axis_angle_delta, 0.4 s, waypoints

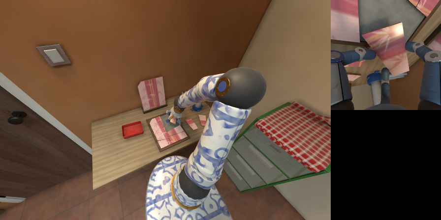R 475 -111 875, 38 -12 -92, 92 -3 39, 57, tips 0 -30 133, 43 25 147, -26 14 133. Base. Camera 15 126 1498, 64 -22 -74, -32 -95 0

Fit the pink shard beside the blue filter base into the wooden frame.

position: -3.6 3.3 -2.5; rotation: 0.41 0.21 -0.89 38.2; gripper: 4.2; thumb: 0.0 0.2 -0.1; index: -1.1 -0.8 -0.1; middle: 0.1 0.1 -0.1
base: 0.0 0.0 0.0
